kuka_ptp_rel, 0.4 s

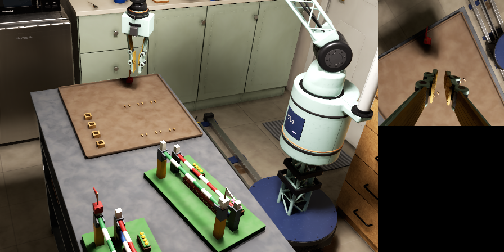R joints 26 40 94 1 46 100, 766 -361 145, 0 1 -100, -80 60 0, 18. Torso joints 155. Base. Camera 1380 1344 1122, -38 -72 -58, -91 41 9

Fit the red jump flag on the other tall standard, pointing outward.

PTP_REL {A1 4.73, A2 3.36, A3 -4.50, A4 -0.01, A5 1.07, A6 -2.53}
